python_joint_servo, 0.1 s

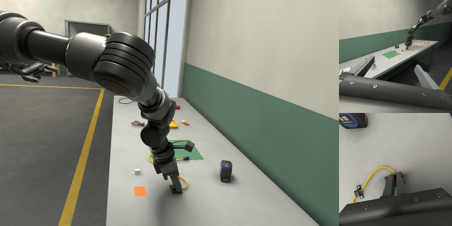R joints 18 88 -53 99 -45 -30 -25, 348 -690 15, 21 -37 -91, -87 -49 0, 7. L joints 61 50 -73 98 -19 41 -140, 529 120 255, -1 -100 -7, -94 3 -35, 110. Torso joints 762. Camera -288 -905 468, 88 37 -29, 41 -91 9
right.servo_j([0.312, 1.529, -0.927, 1.721, -0.781, -0.526, -0.435])
right.gripper.move(0.007)
left.servo_j([1.058, 0.873, -1.282, 1.714, -0.336, 0.710, -2.442])
left.gripper.move(0.110)
torso.move(0.762)

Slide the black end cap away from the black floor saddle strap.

right.servo_j([0.314, 1.526, -0.925, 1.731, -0.794, -0.537, -0.416])
right.gripper.move(0.000)
